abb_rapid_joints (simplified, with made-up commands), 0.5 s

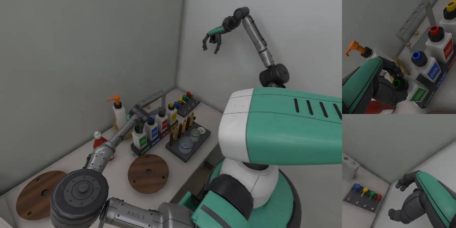R joints 149 66 -102 66 95 -91 0, 517 -492 460, 0 0 -100, 100 -1 0, 53, tips 15 13 124, 24 80 126, 7 81 125, -10 40 66, -22 39 59. L joints 127 37 -114 108 78 -52 54, 537 37 190, 0 1 -100, -91 41 0, 32, tips 16 -24 124, 24 -69 125, 6 -72 125, -10 -40 60, -21 -40 54. Torso joints 209. Base. Camera 97 348 800, 45 -57 -69, -74 -67 7
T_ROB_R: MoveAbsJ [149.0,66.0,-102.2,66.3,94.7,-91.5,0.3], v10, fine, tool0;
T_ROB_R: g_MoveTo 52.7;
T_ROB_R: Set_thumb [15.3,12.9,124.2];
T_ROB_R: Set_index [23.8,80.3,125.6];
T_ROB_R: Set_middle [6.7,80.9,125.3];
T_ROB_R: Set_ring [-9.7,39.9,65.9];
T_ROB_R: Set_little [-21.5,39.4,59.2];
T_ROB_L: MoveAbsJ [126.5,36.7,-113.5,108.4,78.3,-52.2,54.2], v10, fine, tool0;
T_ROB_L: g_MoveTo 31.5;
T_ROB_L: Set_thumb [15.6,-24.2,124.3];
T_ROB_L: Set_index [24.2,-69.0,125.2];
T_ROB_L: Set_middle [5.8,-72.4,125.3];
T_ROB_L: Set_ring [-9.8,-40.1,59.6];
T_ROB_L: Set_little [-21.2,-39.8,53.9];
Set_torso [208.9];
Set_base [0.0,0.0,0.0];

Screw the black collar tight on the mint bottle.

T_ROB_R: MoveAbsJ [149.2,65.8,-102.1,65.9,94.7,-91.6,0.1], v10, fine, tool0;
T_ROB_R: g_MoveTo 52.6;
T_ROB_R: Set_thumb [15.3,13.0,124.2];
T_ROB_R: Set_index [24.2,80.2,124.9];
T_ROB_R: Set_middle [6.5,81.6,125.4];
T_ROB_R: Set_little [-21.3,39.4,59.0];
T_ROB_L: MoveAbsJ [111.6,39.7,-99.0,92.3,115.5,-54.5,-28.3], v150, fine, tool0;
T_ROB_L: g_MoveTo 16.7;
T_ROB_L: Set_thumb [15.3,-39.7,120.4];
T_ROB_L: Set_index [23.0,-62.2,124.1];
T_ROB_L: Set_middle [5.6,-64.4,123.2];
T_ROB_L: Set_ring [-9.8,-41.1,56.6];
T_ROB_L: Set_little [-21.2,-40.8,52.0];
Set_torso [207.7];
Set_base [0.1,0.1,0.0];
